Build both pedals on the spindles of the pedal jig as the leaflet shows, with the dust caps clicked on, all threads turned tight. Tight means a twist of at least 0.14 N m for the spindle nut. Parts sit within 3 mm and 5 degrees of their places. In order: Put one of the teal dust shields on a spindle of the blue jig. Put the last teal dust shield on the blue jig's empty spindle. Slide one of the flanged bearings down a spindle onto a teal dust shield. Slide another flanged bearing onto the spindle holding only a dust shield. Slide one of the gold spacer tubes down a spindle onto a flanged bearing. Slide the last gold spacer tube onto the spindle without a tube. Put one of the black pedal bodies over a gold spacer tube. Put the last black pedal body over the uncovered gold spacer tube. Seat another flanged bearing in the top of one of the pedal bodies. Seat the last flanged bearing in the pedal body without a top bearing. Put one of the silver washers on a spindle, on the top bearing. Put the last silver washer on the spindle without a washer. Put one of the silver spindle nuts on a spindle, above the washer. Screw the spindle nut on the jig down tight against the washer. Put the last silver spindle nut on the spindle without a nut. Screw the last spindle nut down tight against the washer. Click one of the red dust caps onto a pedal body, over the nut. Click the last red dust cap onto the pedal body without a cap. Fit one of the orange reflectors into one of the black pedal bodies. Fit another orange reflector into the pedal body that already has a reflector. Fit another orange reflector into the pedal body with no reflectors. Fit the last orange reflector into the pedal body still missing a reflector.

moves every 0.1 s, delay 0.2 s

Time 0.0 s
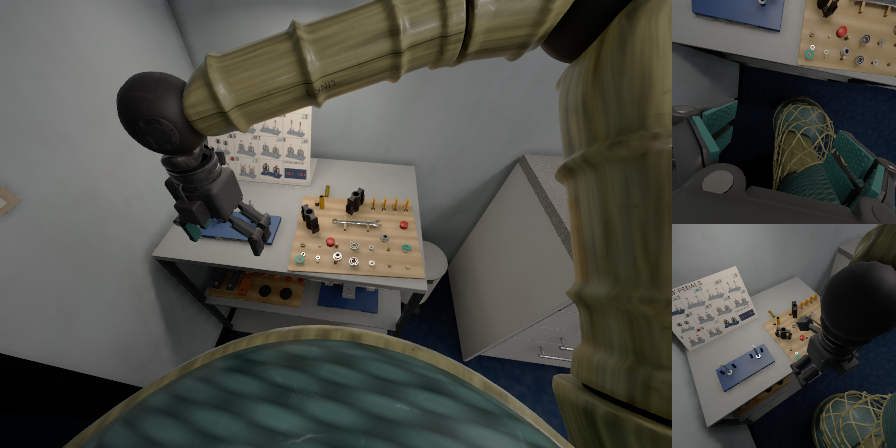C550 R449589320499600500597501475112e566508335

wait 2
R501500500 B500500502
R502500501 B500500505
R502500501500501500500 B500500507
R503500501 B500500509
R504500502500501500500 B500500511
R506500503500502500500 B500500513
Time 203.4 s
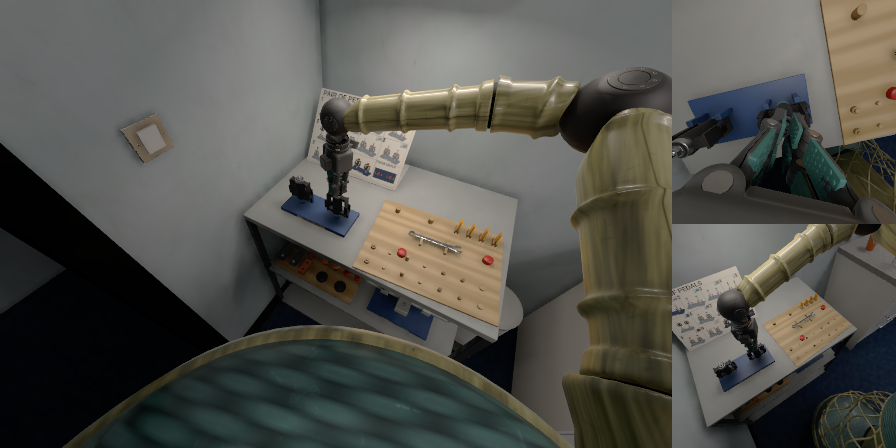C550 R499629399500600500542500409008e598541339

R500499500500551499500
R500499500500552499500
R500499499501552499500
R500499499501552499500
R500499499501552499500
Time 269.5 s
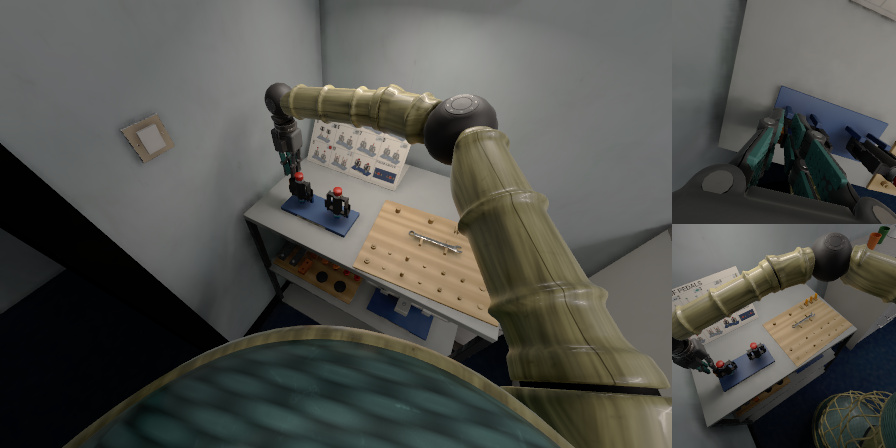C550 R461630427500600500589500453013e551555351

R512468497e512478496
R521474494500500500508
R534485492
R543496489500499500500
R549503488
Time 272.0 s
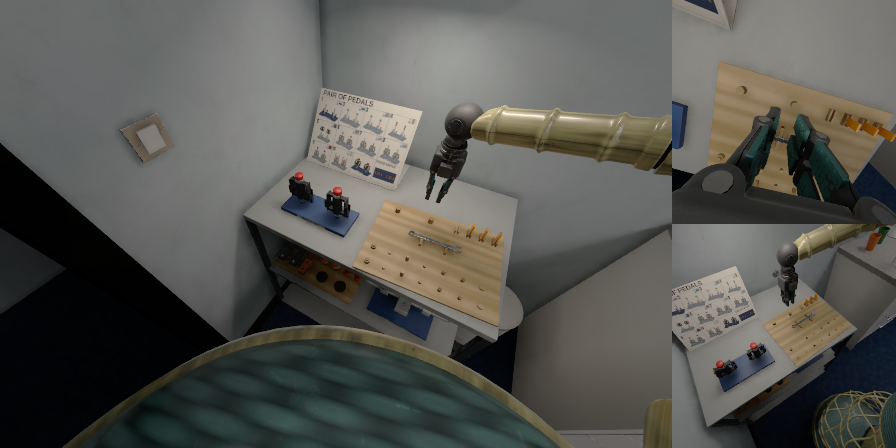C550 R581631393499600500589501455021e652546301

R549507486499499499500e523511470
R546507487e520510472
R541509489
R530515492500500500500
R519520495
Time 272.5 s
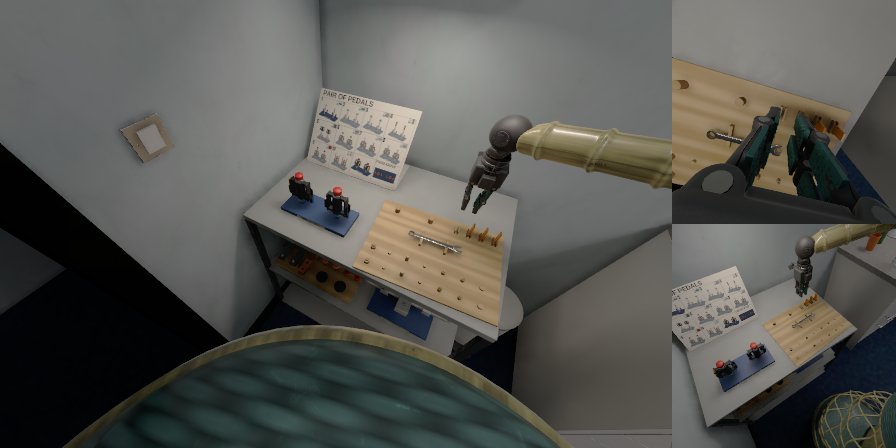C550 R605635387500600500590500456021e662550287

R509518497
R502513499
R499507500
hold
hold
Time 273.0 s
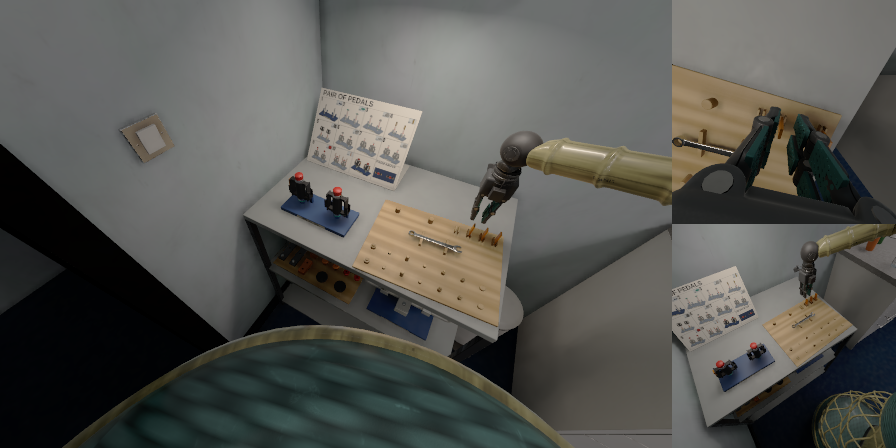C550 R613644385500600500590500456021e665553282

hold
hold
R499499500
hold
R499499500
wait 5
R499504500500499500500
R499508500500498500500
R500512500
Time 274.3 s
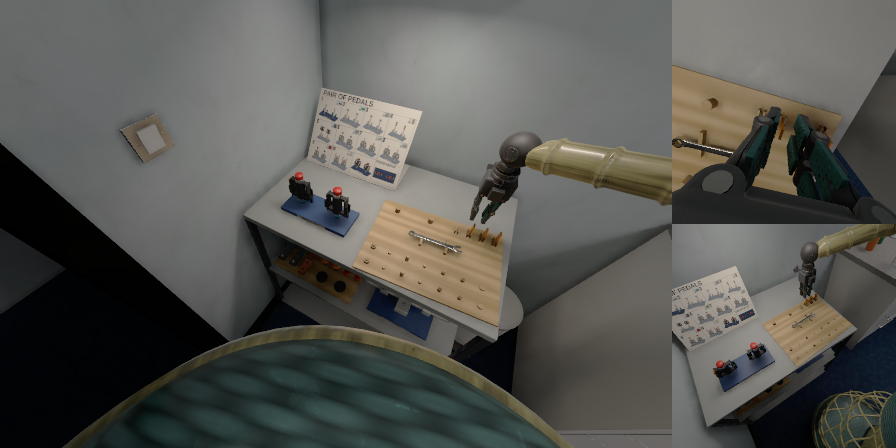C550 R613644385500600500590500456021e665554282

R500514500
R500512499
R499508499
hold
hold
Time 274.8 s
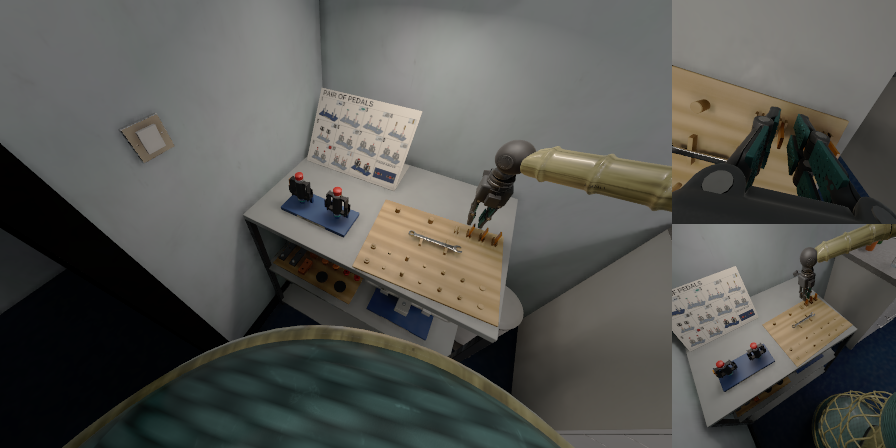C550 R613650385500600500590500457021e665556284

hold
R500500500500500500479
hold
hold
hold
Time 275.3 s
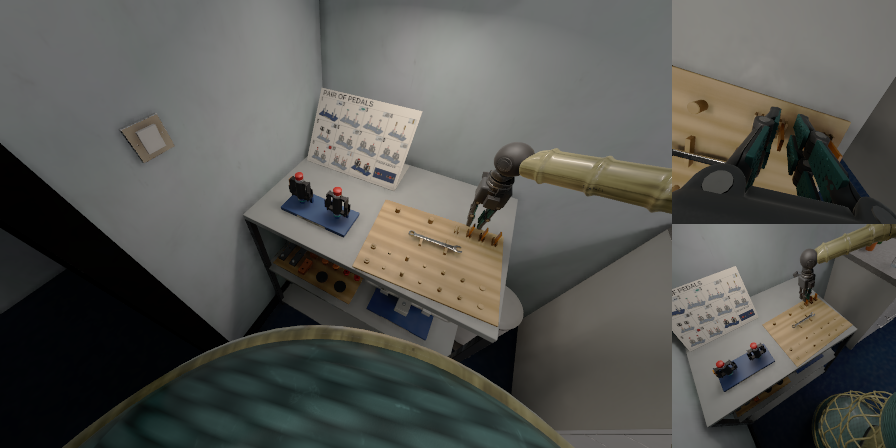C550 R613651385500600500590500457015e665556284

hold
hold
R499494500
R499486500
R498475500
R496465501
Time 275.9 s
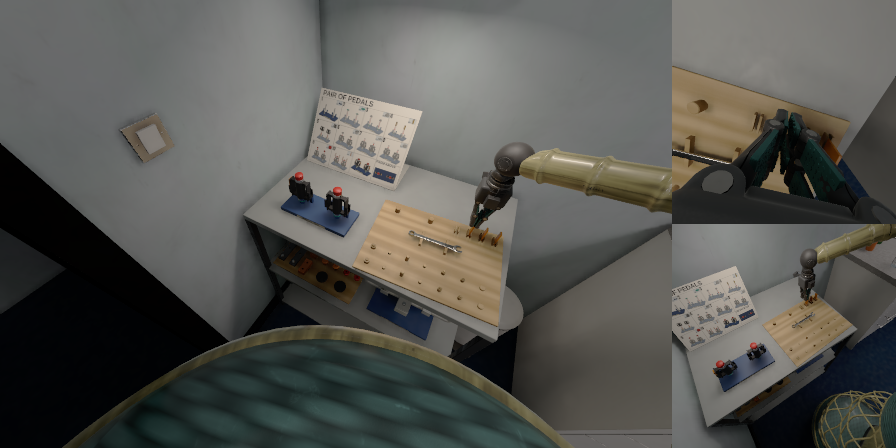C550 R613650385500600500590500457004e665556283

R487461503e497486501
R476464506e492487510
R464473509e487486518
R455481511500501500500e482489526
R449486512
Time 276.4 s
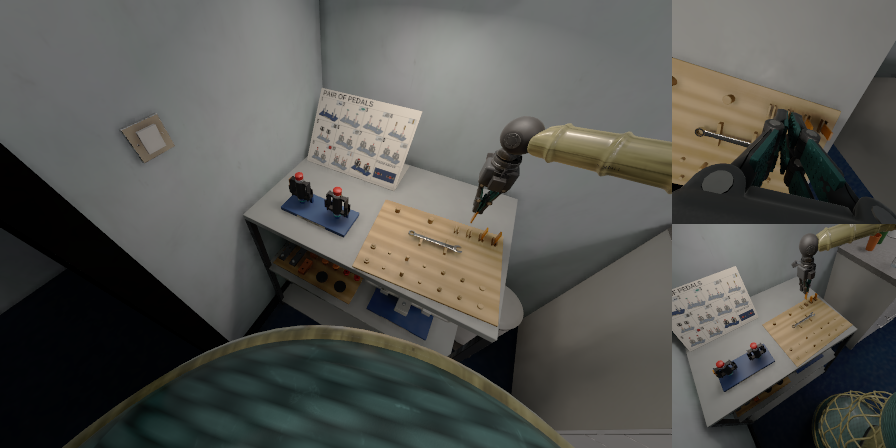C550 R607633386500600500590500457004e663549284

R448489512500501500500
R448489512500501500500
R448489512500501500500
R448490512
R448490512500501500500
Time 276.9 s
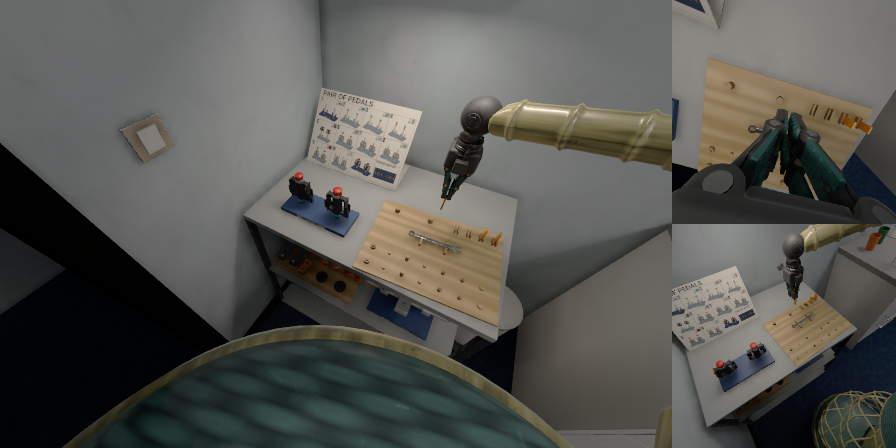C550 R581625393500600500590500456004e651543300

R448490512
R448490512501501501500e469495527
R448490512501501501500e468496526
R448490511500501500500e465496526
R448490512500501500500
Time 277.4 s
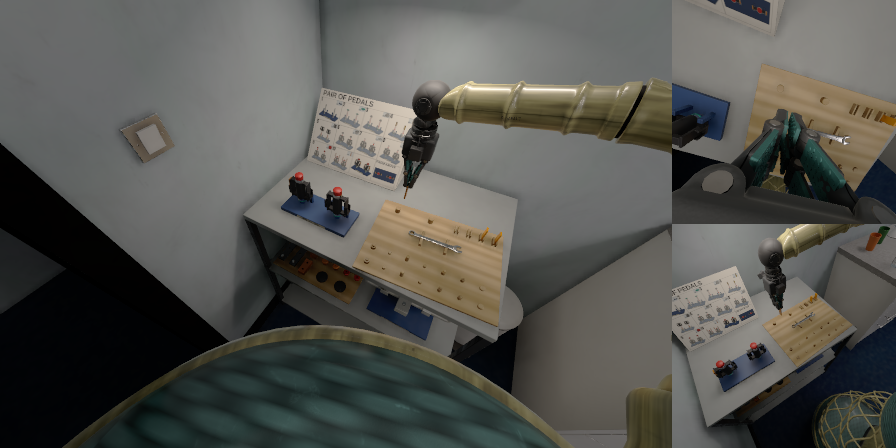C550 R549619400500600500589500454004e630537320

R448490512
R448489512501501500500
R448489512501501500500
R448490512501501501500
R448491511500501501500
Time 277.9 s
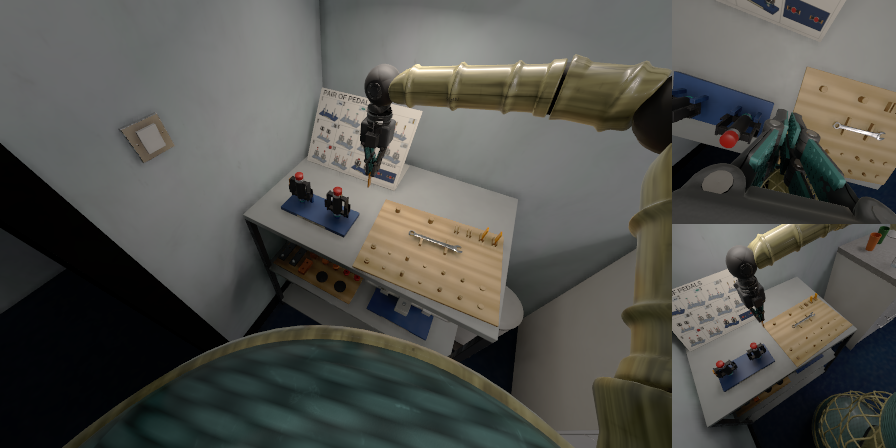C550 R523613406501600499588499453004e613535331

R448490511500501500500
R449490512501501500500
R451490511
R456493510501501500500
R466501508
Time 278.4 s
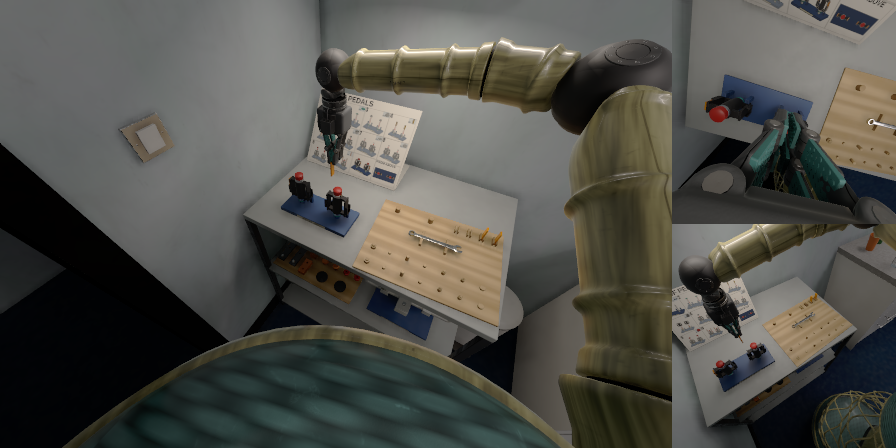C550 R495608413500600499587499451004e588534341

R477511505
R488522502
R496528501
R500525500
R500516500
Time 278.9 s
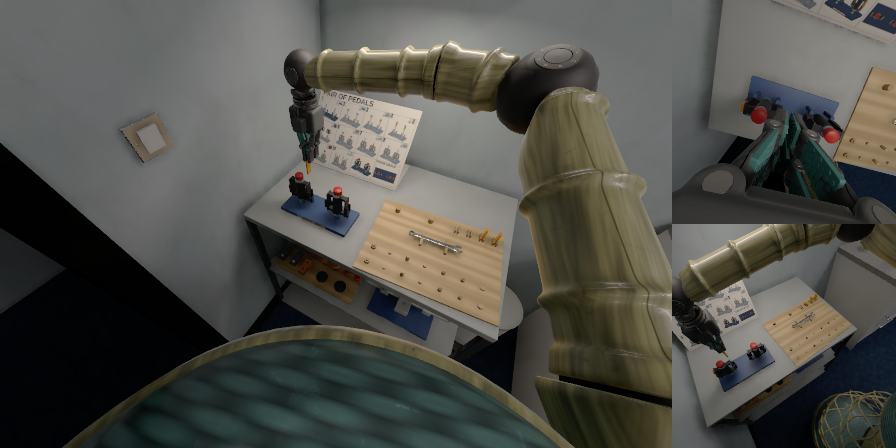C550 R478613417501600500587499450004e572539346

R500506500
hold
R500500499
hold
R500500500
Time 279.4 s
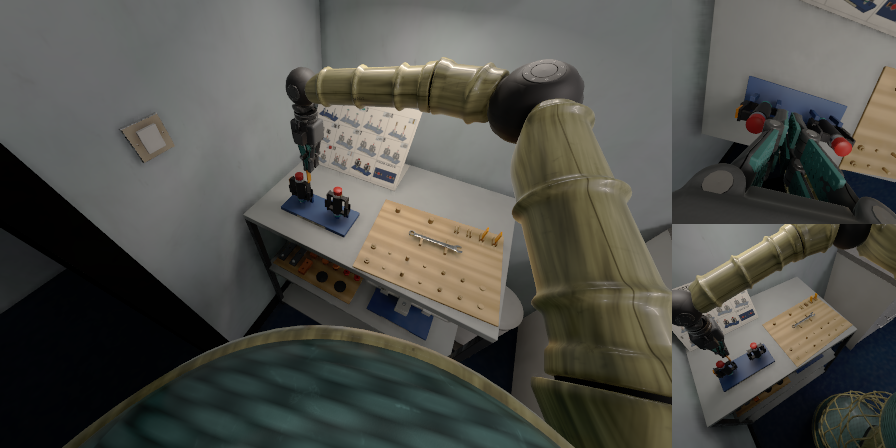C550 R478619417500600500587500450004e572541347

hold
hold
R501500500
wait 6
R498503499501499500500
R497507499502499499500
R496511497505499498500
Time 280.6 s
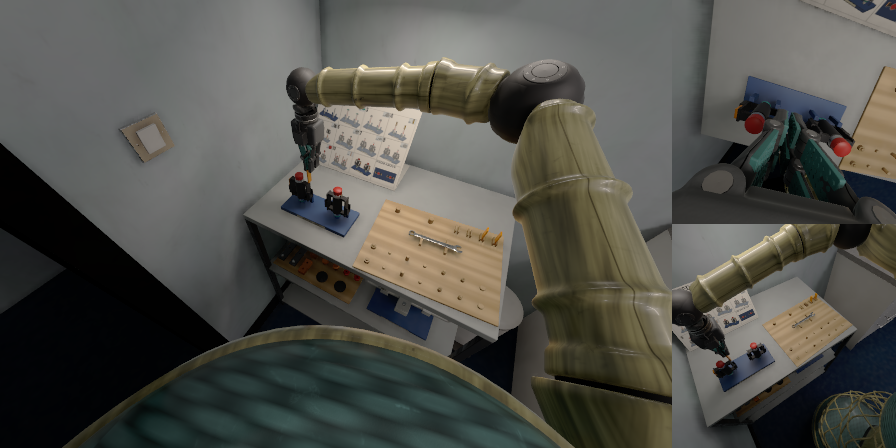C550 R478619417500600500587500450004e573541347

R496513496509500497500
R497512496510500496500
R497511496509500497500
R498510498505500498500
R499507499
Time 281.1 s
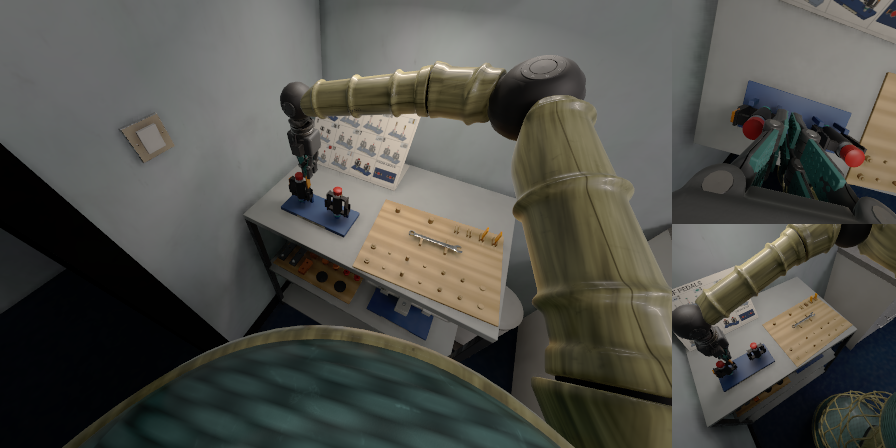C550 R477625416505599511587501451004e571539346

R500504500
R499502499
hold
R499500498
R500501501496500503500
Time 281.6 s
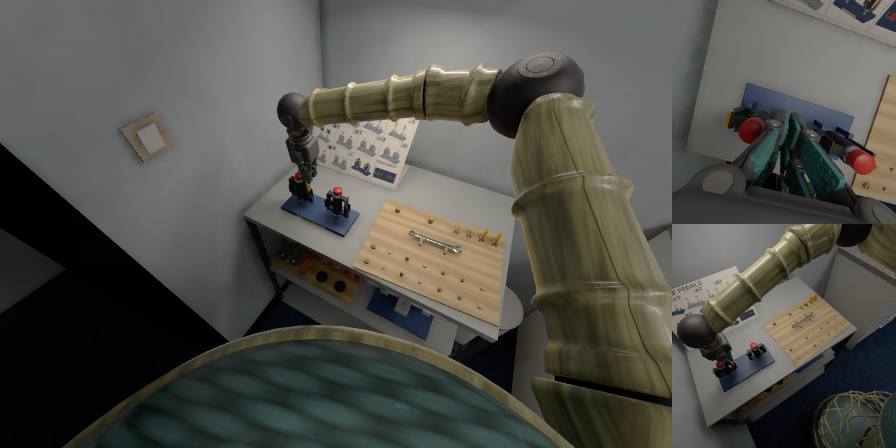C550 R476628415507599516587502451004e570539346

R502502504492500505500
R503504506490500506500
R502504505490500505500
R501502503494500503500
hold
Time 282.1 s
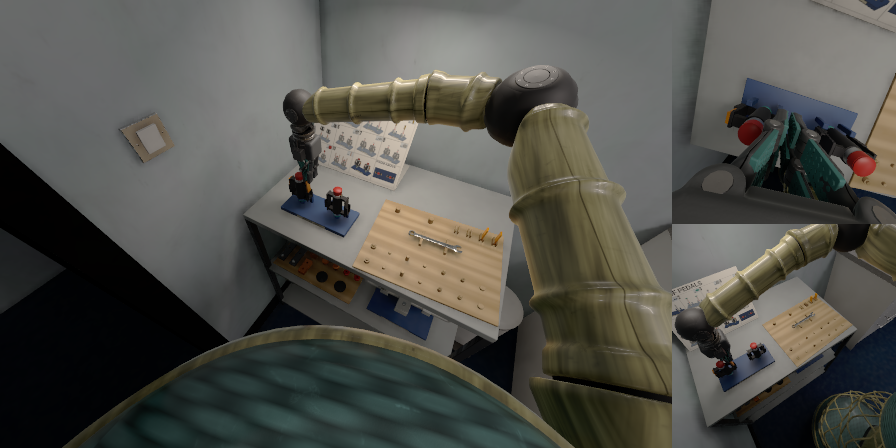C550 R477629416501600506587502451004e572544347

hold
hold
hold
R499502500500500499500
R499504500
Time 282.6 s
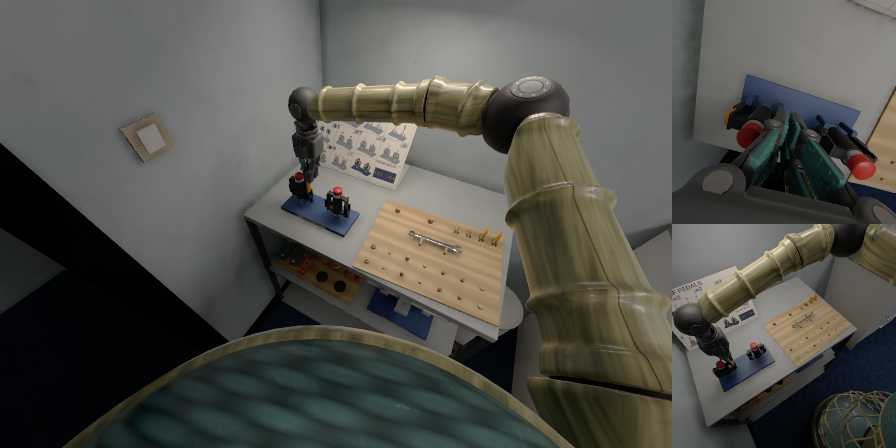C550 R477630417499600500587501451004e572547348

R500504500
R500503500499500500500
R500502500
hold
hold
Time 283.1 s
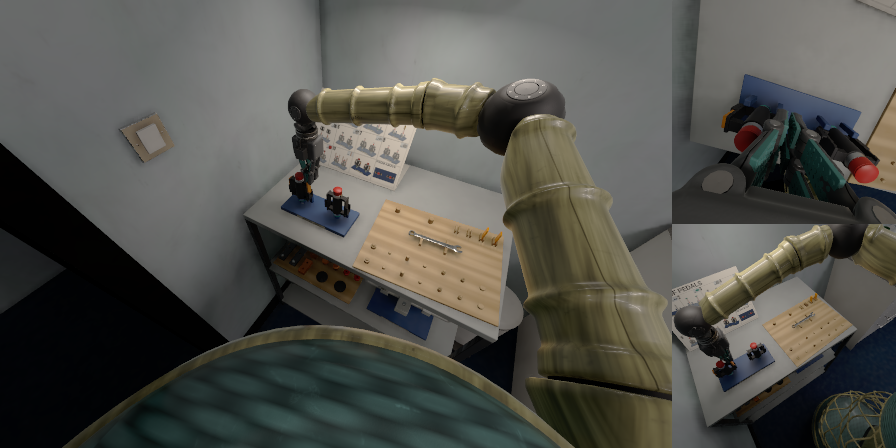C550 R477631417499600500587500451004e572548348

hold
R500500500500500500510
R500500500500500500507
hold
hold
hold
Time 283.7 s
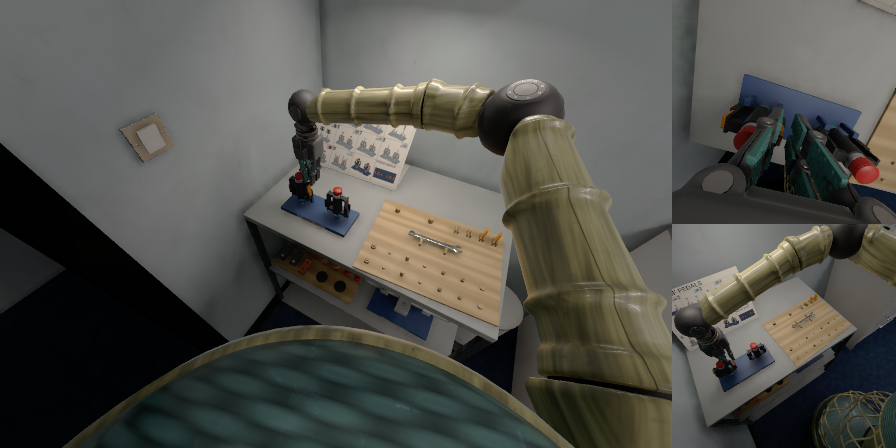C550 R477632417499600499587500451015e572548348

hold
R500494500
R500487500
R502476499
R505468498
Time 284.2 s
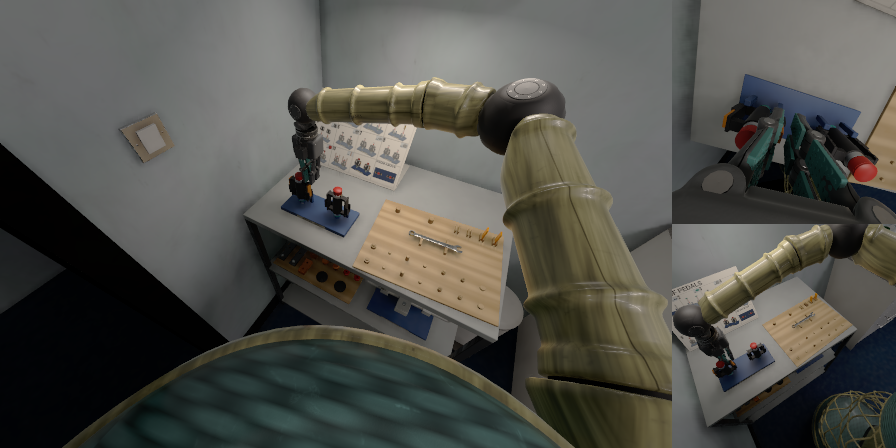C550 R477630417499600500587500451013e572548348

R513468497
R522475495500500499508
R534487492
R544497489500499500500
R550504488
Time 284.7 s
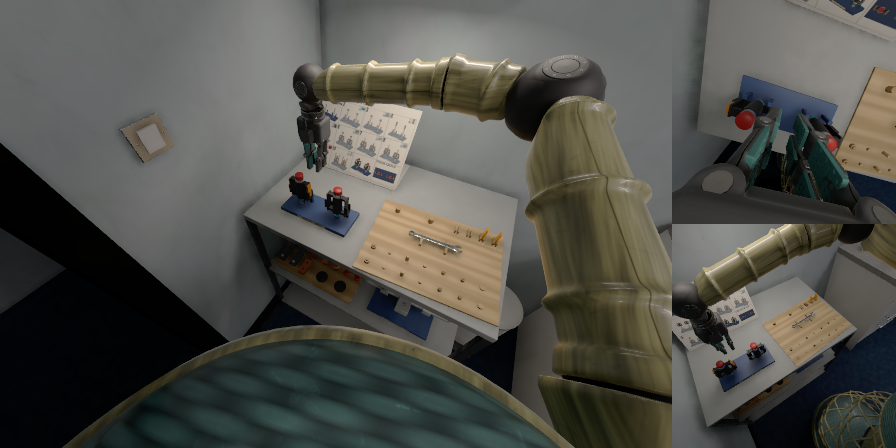C550 R485616415500600500587500451021e577539345

R552507487
R552508487
R551508487499499500500
R551508487
R551508487
